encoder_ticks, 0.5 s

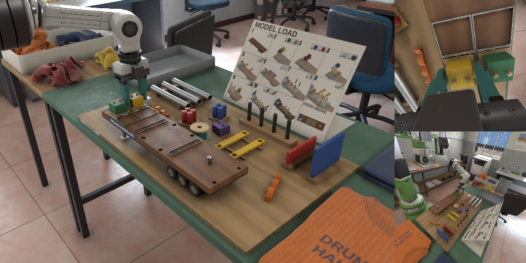R joints -65 81 103 97 -80 -78 74, 768 113 105, 0 0 -100, -95 31 0, 50. Torso joints 445. Base. Camera -16 -607 606, 73 46 -51, 52 -85 -2
1308,2974,3219,3152,1140,1157,2889,50,445,0,0,2048

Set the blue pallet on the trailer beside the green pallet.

1320,2980,3156,3162,1126,1095,2867,50,448,0,0,2048
